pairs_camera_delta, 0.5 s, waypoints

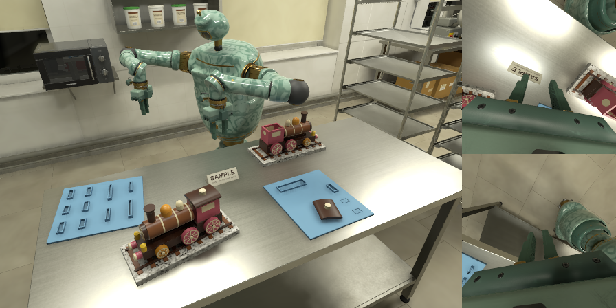R -421 -208 1453, 1 85 52, 36 -49 79, 16. L -47 -80 1187, 2 86 51, 78 -34 53, 42. Base. Camera 719, -1 -85 -52

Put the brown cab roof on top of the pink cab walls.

R: position x=+0 y=+0 z=+0 | L: position x=+10 y=+6 z=-5 rotation rx=+0.0 ry=-0.4 rz=-0.3 grip=-8 | base forward=+0 left=+0 turn_left=+0.0
